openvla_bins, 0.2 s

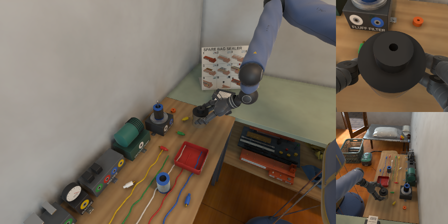R 178 19 929, -63 34 70, 44 -59 68, 76, tips 0 -51 176, 15 47 178, -15 47 178. Camera 725, -5 -76 -64

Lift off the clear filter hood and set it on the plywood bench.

130 136 135 128 128 128 102 128 128 128 128 128 128 128 128 128
